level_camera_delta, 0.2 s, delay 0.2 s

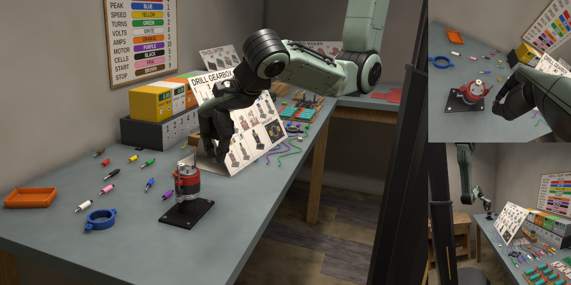R 7 303 778, 0 100 0, -58 0 81, 2, tips 19 40 149, 21 70 151, 8 52 83, -14 49 74. Base. Camera 443, 0 34 94, 100 -1 0

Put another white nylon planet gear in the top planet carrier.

R456479485500500499498t500506499i500494498m500500501r500500500 B500500500
